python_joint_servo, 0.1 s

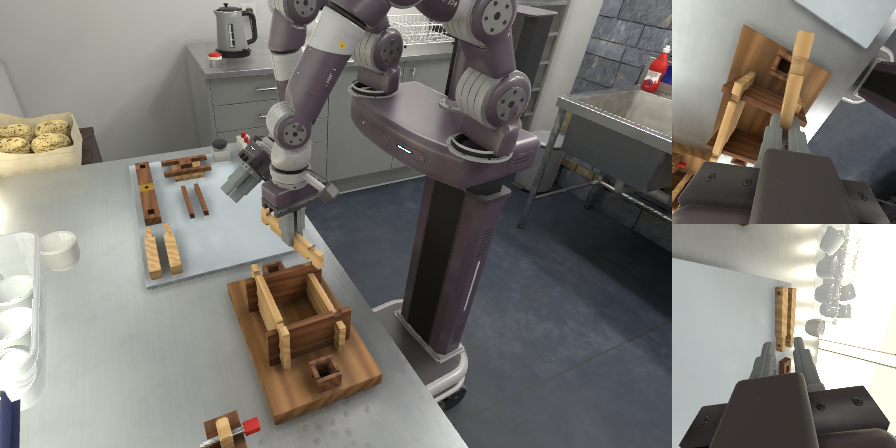R joints -5 27 59 101 -1 -63 -96, 476 -147 140, 82 9 -57, 55 16 82, 26. L joints -10 26 32 92 0 30 -69, 444 119 179, 0 0 -100, -98 -19 0, 11. Torso joints 800. Base. Camera 714 712 673, -43 -69 -58, -86 50 4
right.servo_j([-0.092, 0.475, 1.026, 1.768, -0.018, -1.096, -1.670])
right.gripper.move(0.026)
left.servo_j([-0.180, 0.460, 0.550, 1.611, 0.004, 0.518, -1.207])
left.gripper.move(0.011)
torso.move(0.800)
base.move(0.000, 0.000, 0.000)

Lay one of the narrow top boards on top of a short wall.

right.servo_j([0.025, 0.470, 0.887, 1.771, -0.013, -0.727, -1.709])
left.servo_j([-0.119, 0.441, 0.562, 1.638, -0.010, 0.504, -1.343])
left.gripper.move(0.000)
